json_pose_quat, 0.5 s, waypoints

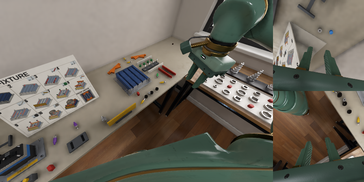R 308 -290 297, 0 0 -100, 100 -3 0, 34. L 441 631 153, 28 -21 -94, 67 74 3, 30. Base. Camera 126 -18 553, 59 -15 -80, -25 -97 0
{"right": {"position": [0.308, -0.290, 0.297], "rotation": [0.003, 0.717, 0.697, -0.001], "gripper": 0.034}, "left": {"position": [0.441, 0.631, 0.153], "rotation": [0.170, 0.354, 0.918, -0.048], "gripper": 0.030}, "base": [0.000, 0.000, 0.000]}

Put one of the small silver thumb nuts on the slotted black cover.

{"left": {"position": [0.444, 0.628, 0.040], "rotation": [0.209, 0.264, 0.939, -0.066]}, "base": [0.000, 0.000, -0.001]}
